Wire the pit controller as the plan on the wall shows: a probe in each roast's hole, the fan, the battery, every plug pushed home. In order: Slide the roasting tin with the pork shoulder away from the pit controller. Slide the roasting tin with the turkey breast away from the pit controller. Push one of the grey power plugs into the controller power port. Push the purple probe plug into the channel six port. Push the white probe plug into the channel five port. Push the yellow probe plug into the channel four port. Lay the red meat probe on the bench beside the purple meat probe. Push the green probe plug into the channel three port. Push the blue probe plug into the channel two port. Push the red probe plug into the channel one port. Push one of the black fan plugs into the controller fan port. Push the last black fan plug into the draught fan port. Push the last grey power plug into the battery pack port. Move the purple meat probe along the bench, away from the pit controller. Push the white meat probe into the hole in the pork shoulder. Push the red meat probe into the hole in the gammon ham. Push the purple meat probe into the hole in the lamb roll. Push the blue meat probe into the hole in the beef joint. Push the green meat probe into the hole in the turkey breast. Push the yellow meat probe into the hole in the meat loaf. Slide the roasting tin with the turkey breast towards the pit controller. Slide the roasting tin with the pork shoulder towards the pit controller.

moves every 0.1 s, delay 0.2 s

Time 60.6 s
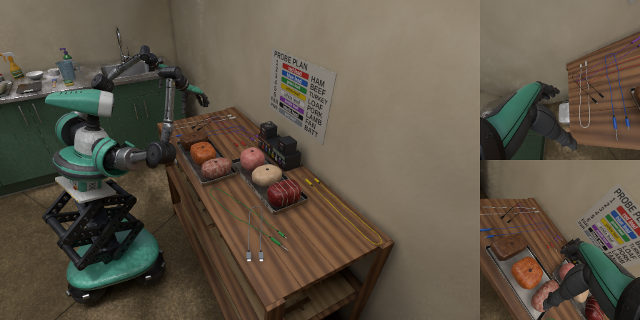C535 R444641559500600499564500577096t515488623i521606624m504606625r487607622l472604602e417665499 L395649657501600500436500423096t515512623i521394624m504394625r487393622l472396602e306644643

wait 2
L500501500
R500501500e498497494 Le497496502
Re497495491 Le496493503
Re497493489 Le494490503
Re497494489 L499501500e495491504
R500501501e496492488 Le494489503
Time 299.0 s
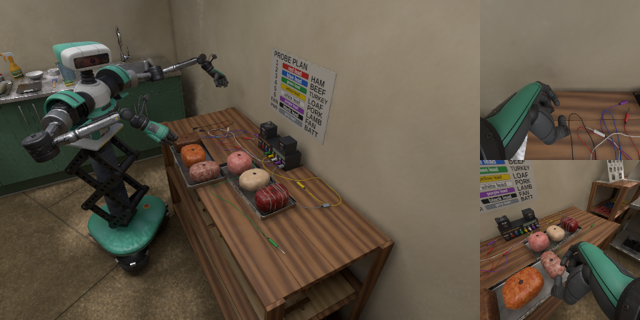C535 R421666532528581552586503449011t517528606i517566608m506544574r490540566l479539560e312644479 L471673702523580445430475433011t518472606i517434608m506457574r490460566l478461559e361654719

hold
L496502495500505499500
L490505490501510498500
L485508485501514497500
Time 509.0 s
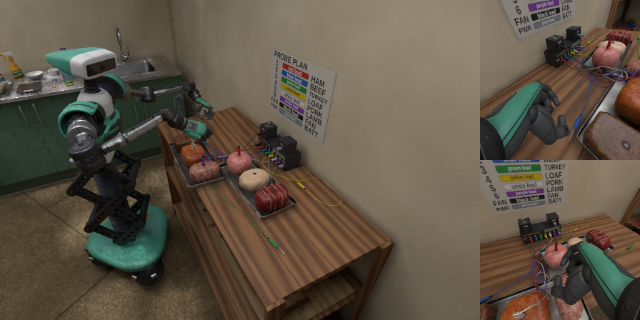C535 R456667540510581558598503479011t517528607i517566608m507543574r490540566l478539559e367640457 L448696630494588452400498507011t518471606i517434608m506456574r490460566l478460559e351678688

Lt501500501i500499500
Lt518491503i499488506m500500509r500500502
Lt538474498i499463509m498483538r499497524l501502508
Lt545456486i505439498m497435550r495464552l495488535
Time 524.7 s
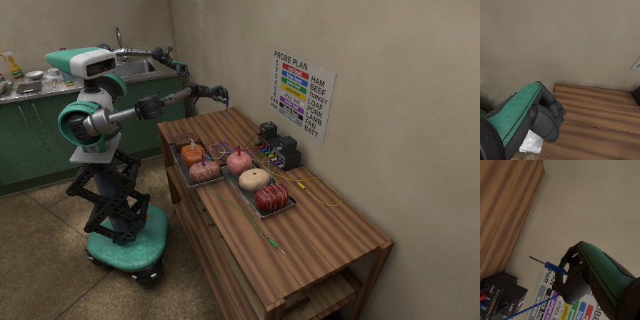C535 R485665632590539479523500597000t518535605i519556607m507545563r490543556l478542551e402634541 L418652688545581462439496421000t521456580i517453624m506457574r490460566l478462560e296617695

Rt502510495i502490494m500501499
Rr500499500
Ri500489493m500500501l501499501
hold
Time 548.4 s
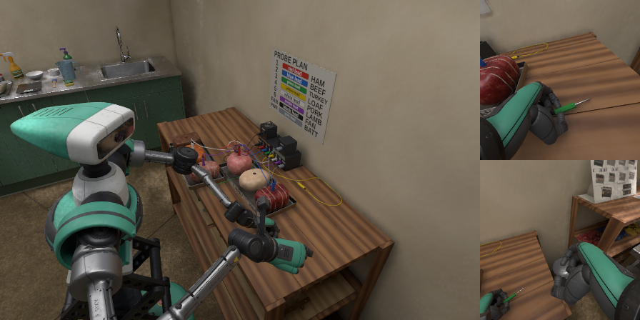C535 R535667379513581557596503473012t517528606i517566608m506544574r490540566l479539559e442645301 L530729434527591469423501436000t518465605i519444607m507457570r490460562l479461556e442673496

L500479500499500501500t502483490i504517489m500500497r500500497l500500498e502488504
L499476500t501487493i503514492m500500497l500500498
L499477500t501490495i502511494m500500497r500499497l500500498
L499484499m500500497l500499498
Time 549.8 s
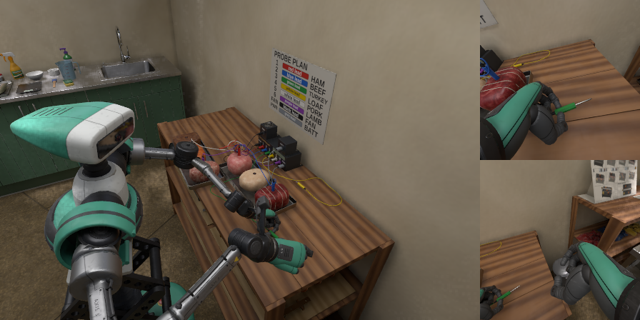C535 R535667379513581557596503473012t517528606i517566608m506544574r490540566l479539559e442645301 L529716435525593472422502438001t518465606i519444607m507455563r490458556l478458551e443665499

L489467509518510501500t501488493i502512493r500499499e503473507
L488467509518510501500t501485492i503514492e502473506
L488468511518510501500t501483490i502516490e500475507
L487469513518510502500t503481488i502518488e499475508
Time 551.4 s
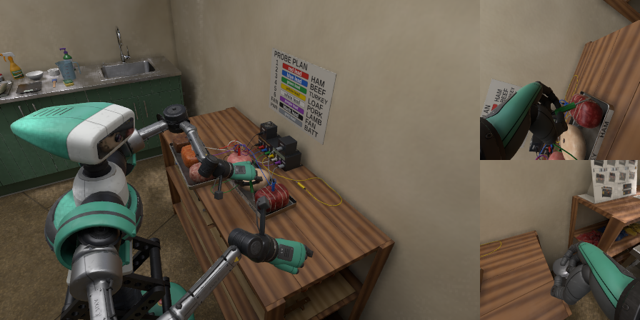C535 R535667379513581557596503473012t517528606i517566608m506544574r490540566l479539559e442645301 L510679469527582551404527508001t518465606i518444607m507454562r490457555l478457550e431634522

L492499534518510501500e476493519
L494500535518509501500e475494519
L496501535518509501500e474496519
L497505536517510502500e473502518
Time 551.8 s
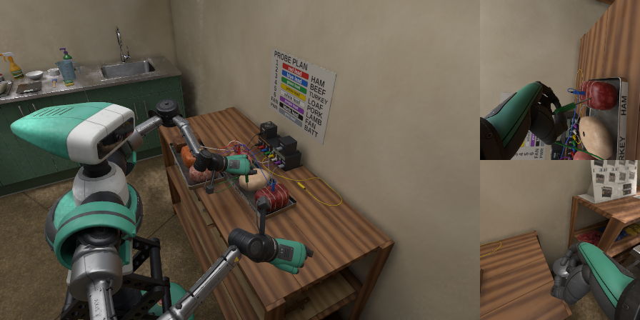C535 R535667379513581557596503473012t517528606i517566608m506544574r490540566l479539559e442645301 L507678483534567565406521527001t518465606i519444607m507454562r490457555l478457550e421632530

L500504535517510501500e474502516
L502505536517510501500e475501514
L506508536516509501500t501488494i502512494r500500501l501501501
L511509537514508501500t501489494i502511494
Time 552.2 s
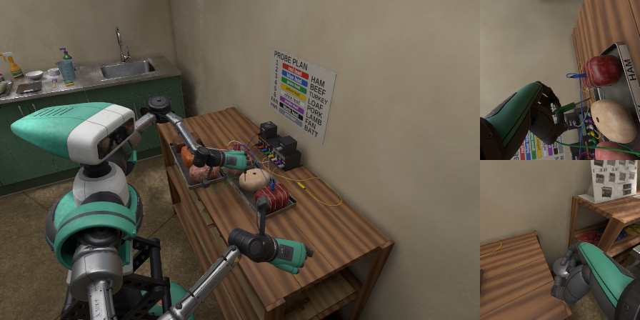C535 R535667379513581557596503473012t517528606i517566608m506544574r490540566l479539559e442645301 L506679498543551575411511544001t518465605i519444607m507454562r490457555l478457550e411632537

L519513536509505500500
L525514534t502489494
L524513527t503486492i502513492
L519510518t503484491i503515491
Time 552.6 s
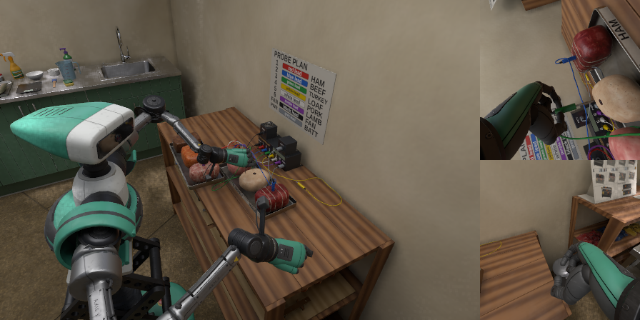C535 R535667379513581557596503473012t517528606i517566608m506544574r490540566l479539559e442645301 L512683513550538578415502553001t517465606i519444608m507454562r490457556l478458551e406635539

L510505509t503482489i504517489e506500497
Lt502479487i504519487
L500499500t502483490i503515490r500500499
Lt501488493i502511493m500500499l500499499
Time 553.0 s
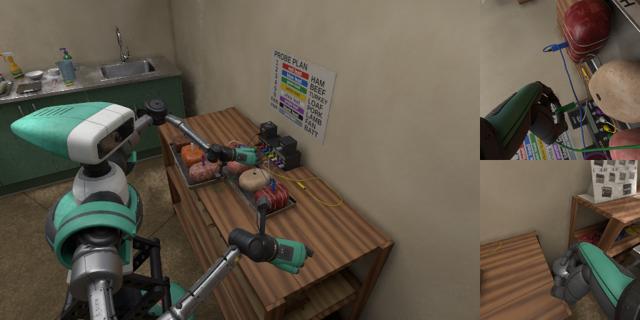C535 R535667379513581557596503473012t517528606i517566608m506544574r490540566l479539559e442645301 L519686520550538578415502553001t519465606i519444607m507454562r490457556l478458551e408636539

Lt501489494i502510494
hold
Lm500500501l500501501
hold
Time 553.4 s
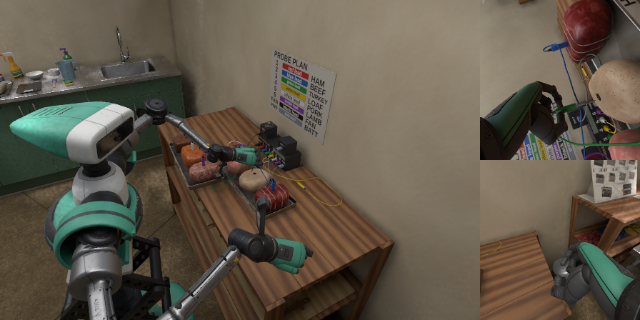C535 R535667379513581557596503473012t517528606i517566608m506544574r490540566l479539559e442645301 L519686520550538578416502553001t518465606i523444608m507454561r490457555l478457550e408636539

hold
hold
hold
L499496500501500497500
L499492500502499493500
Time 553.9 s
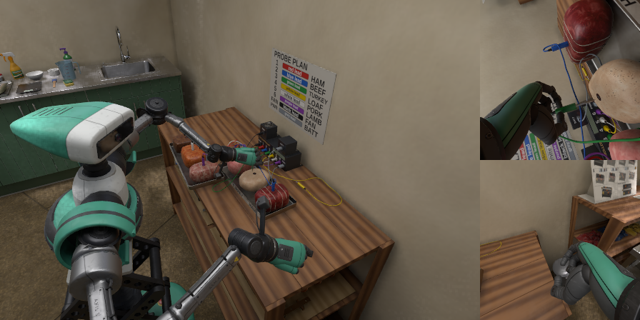C535 R535667379513581557596503473012t517528606i517566608m506544574r490540566l479539559e442645301 L519686520550538578415502553001t518465606i521444608m507454563r490457555l478458551e408636539

L498488500504499489500
L497486501505499487500t503489494r500500501
L497487501504499488500t504487493i500512493
L498490501503499491500t503488493i499511493
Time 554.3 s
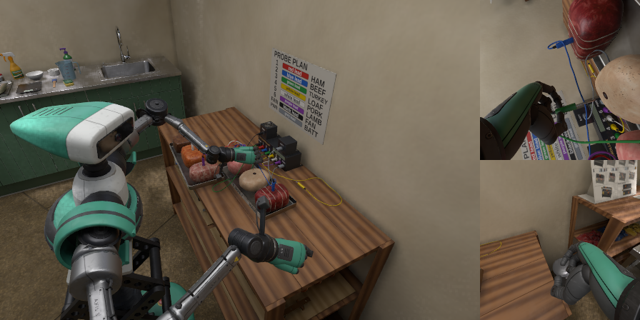C535 R535667379513581557596503473012t517528606i517566608m506544574r490540566l479539559e442645301 L518682520554528580416511553001t518465606i521444608m507454563r490457555l478458551e407638540

L499495500502500495500t502489494i500510495
hold
Li498511493
Li502510494
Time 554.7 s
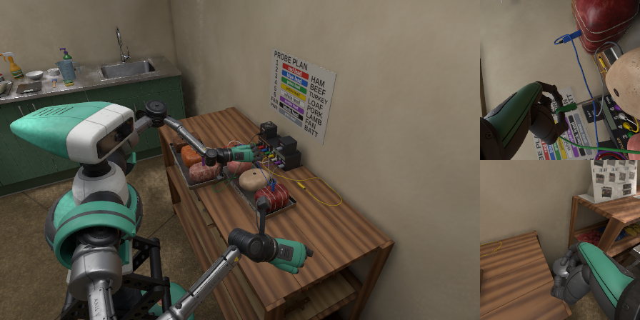C535 R535667379513581557596503473012t517528606i517566608m506544574r490540566l479539559e442645301 L518679520555521581417517553001t519465606i518444608m507454563r490457556l478458551e406640540

hold
hold
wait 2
L500498500500500503500
L500496500501500508500
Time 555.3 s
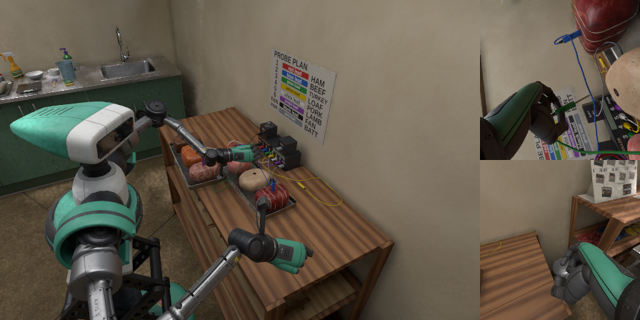C535 R535667379513581557596503473012t517528606i517566608m506544574r490540566l479539559e442645301 L518679520555521581417517553001t520465606i518444608m507454563r490457556l478458551e406640540

L500494500502500513500
L500494499502501515500e502481497
L500494499502501513500t501488493i502511493
L500496499501501510500t501485492i503514491
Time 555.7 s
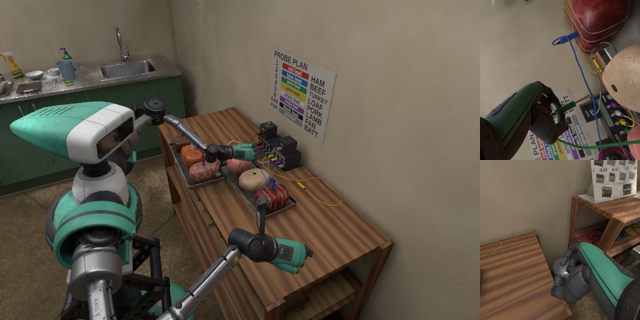C535 R535667379513581557596503473012t517528606i517566608m506544574r490540566l479539559e442645301 L518677520552527581415503553001t520465606i518444608m507454563r490457556l478458551e406635539

L500497500501500506500t501486493i503513492r499500499
Lt501489495i502510494
hold
hold
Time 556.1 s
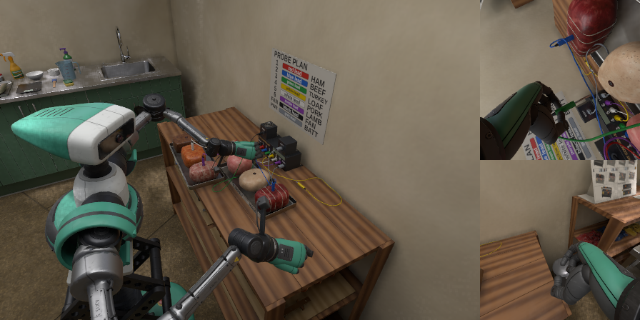C535 R535667379513581557596503473012t517528606i517566608m506544574r490540566l479539559e442646301 L518677520550530581416494554001t520465606i519444608m507454563r490457556l478458551e407632538

L500505499
L500511499
L500515499
L500514500
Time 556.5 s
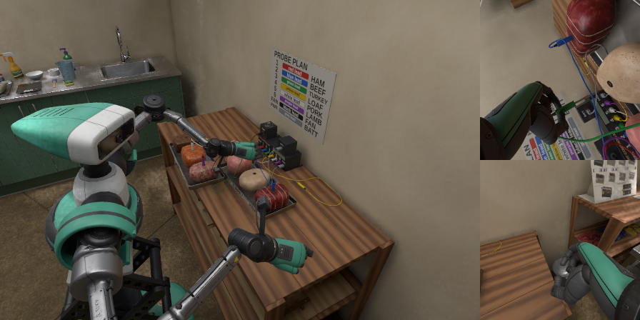C535 R535667379513581557596503473012t517528606i517566608m506544574r490540566l479539559e442646301 L518679520550531581416494554001t520465606i519444608m507454563r489457555l478458551e407633538

L500514500
L500513500
L500512500
L500511500
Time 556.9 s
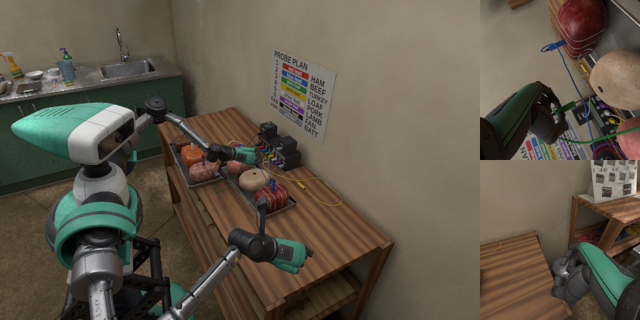C535 R535667379513581557596503473012t517528606i517566608m506544574r490540566l479539559e442646301 L518685520550530581416494554001t520465606i519444608m507454563r489457555l478458551e409635538

L500509500
L500507500
L500505500
L500505500
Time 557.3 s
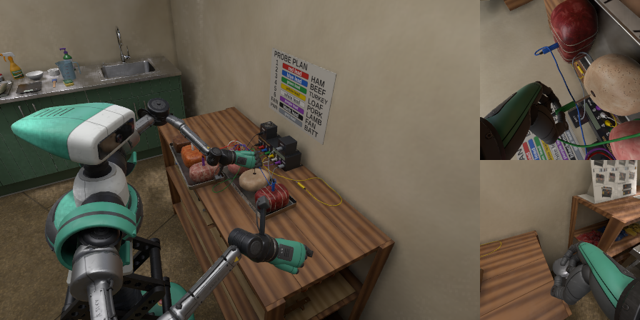C535 R535667379513581557596503473012t517528606i517566608m506544574r490540566l479539559e442646301 L518688520550530581416494554001t520465606i519444608m507454563r489457555l478458551e410637538

L500505500
L500505500
hold
Lt500489495i502511494
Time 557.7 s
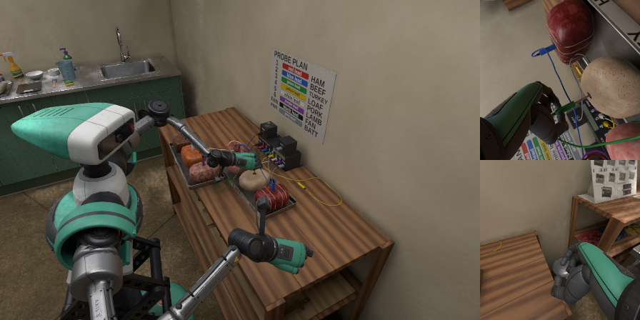C535 R535667379513581557596503473012t517528606i517566608m506544574r490540566l479539559e442646301 L518691520550530581416494554001t520465606i519444608m507454563r489457555l478458551e410638538

hold
hold
hold
L499505500499500500500e501499499
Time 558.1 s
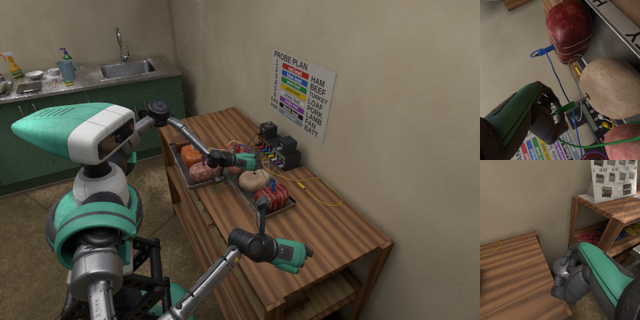C535 R535667379513581557596503473012t517528606i517566608m506544574r490540566l479539559e442646301 L518691520550530581416494554001t519465606i519444608m507454563r489457555l478458551e410639538

L499510500499499500500
L499513500
L500515500
L500517501t501488494i503512493
L500517501t501486492i503514491
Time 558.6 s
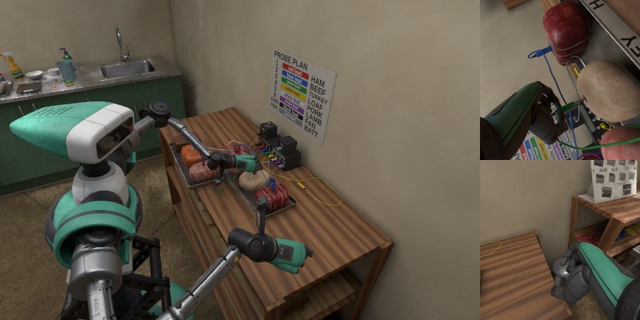C535 R535667379513581557596503473012t517528606i517566608m506544574r490540566l479539559e442645301 L518694520549531581415495553001t518465606i519444608m507454563r489457555l478458551e412640537

L499520500t503482490i504518488
L500521501t504480488i505520486
L500514501t504478486i505522484
Lt505476484i506523482
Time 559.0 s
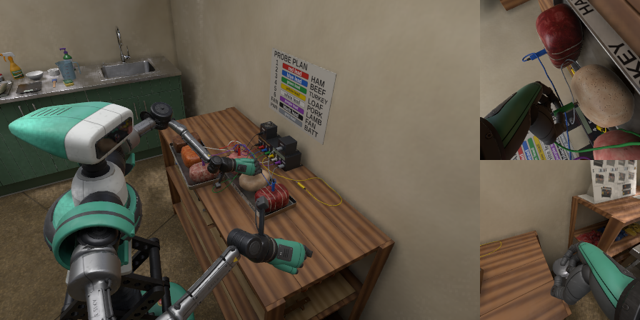C535 R534667379513581557596503473012t517528606i517566608m506544574r490540566l479539559e442645301 L518699520549531581415495553001t516465605i519444608m507454563r489457555l478458551e413643537

L499503500
L500499500
L500499500t505476484i506524482
hold
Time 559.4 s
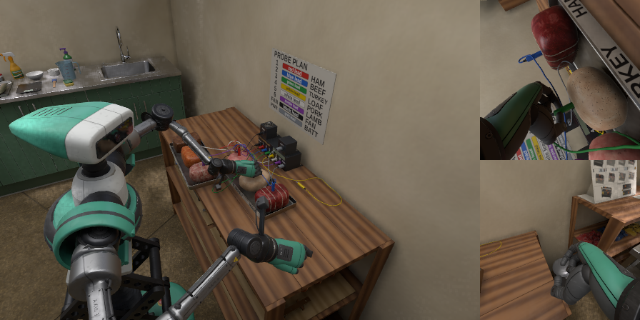C535 R534667379513581557596503473012t517528606i517566608m506544574r490540566l479539559e442645301 L518700520549531581415495553000t517465605i519444608m507454563r489457555l478458551e413643537

hold
hold
hold
Lt503482490i504517488m500501503r500501502l501500501
Lt501495497i501503496m500501506r501502506l501501503
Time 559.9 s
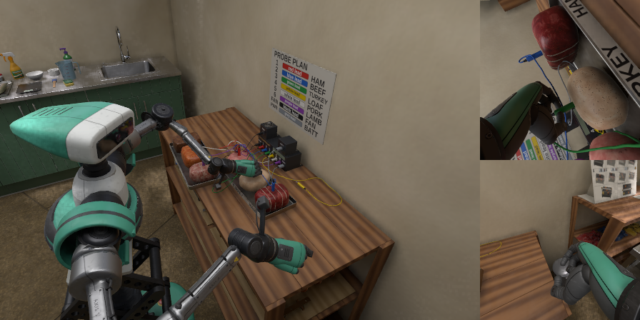C535 R535667379513581557596503473012t517528606i517566608m506544574r490540566l479539559e442645301 L518700520549531581416494553000t517465606i519444608m507454563r489457555l478458551e413642537

Lt500506500i499492499m500501509r501503507l501502507
L500500501t500507501i499490500m500501508r500501507l500502504
Lt500508501i499490500
L500499500t500504501i499496500r500500502l500500502
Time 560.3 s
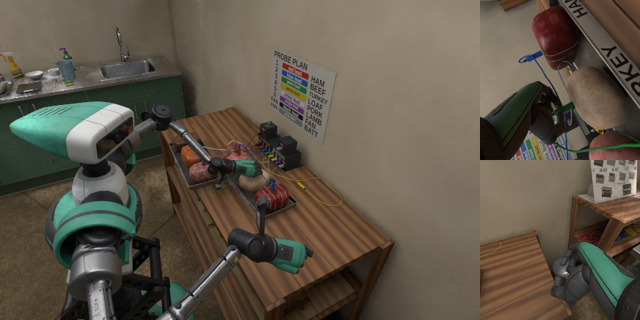C535 R535667379513581557596503473012t517528606i517566608m506544574r490540566l479539559e442645301 L518700520549531581416494553007t517469606i518438607m507456571r490460563l478461557e413642537

Lt500501500m500500501r500500502
R500499499 L499499499t500499500i500501500l501500502
R500496491500502500500 L496498495l501500501e500496500
R499492481500505500500 L493498488l501500501e502496499
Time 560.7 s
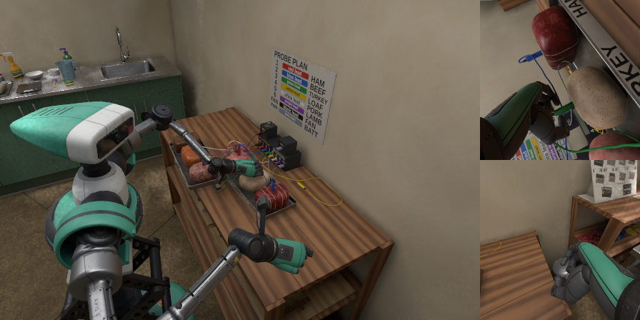C535 R535667379513581557596503473012t517528606i517566608m506544574r490540566l479539559e442645301 L518700520549531581416494553012t517473607i517434607m507456574r490460566l478461558e413642537

R499488470501507500500 L487497478e502497499
R499484462501509500500 L481495470e502498499
R499482458500510500500 L478487468498499500500e501495499
R499484460500509500500 L479481471495497499500e501493499
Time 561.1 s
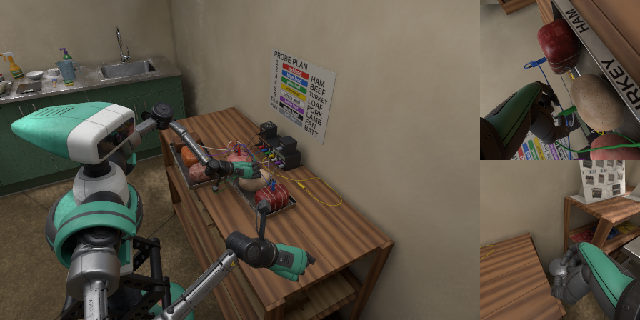C535 R535663368518580556593504465012t517528606i517566608m506544574r490540566l479539559e436643298 L513698512549531581416494553012t517472607i517434607m507456574r490460566l479461559e413641537

R500487467500507500500 L485477482491494498500
R500491476500506500500 L493476493486492497500
R500495488 L498476501484490496500
L499476504483490496500
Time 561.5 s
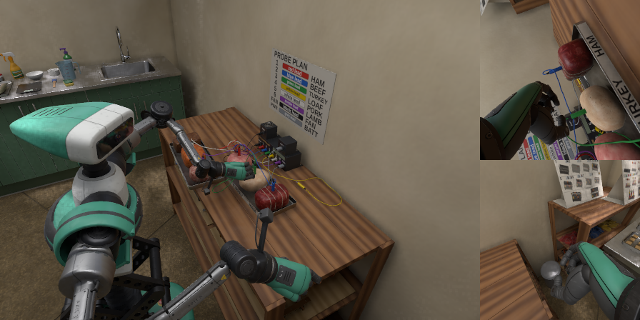C535 R535657354524580554589504455012t517528606i517566608m506544574r490540566l479539559e429640296 L507690504545540580412503548012t517472607i517434607m507456574r490460566l479461559e412639537

L499476504483490496500
L499476504483491496500
L498476503484491496500e493491502
Re502504500 L498477504484490496500
